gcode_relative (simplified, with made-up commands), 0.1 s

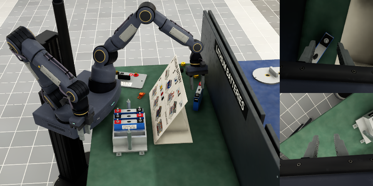R 305 -340 1095, 0 0 -100, -4 100 0, 33. L 564 320 995, 20 -26 -94, -79 -61 0, 48. Base. Camera 1019 -1124 2071, -39 70 -60, 88 47 -3

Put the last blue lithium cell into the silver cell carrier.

T2 G91 G1 X-1.1 Y5.3 Z-0.2 A4.4 B2.7 C-4.2 S47.8
